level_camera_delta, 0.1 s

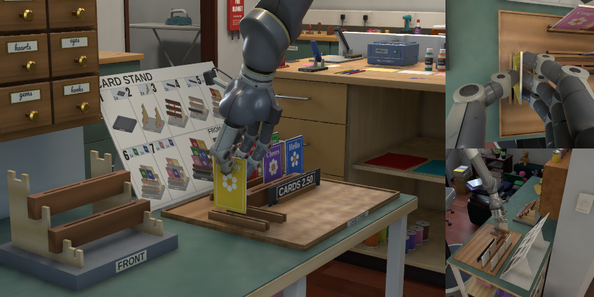R 17 320 1301, -23 91 34, 62 -14 77, 0, tips 0 -13 175, 30 10 178, 0 9 178, -30 8 178. Base. Camera 448, 0 22 98, 100 0 0

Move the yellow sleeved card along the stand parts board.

R501502500499499499500t500509496i500495498m500496498r500495498 B500500500
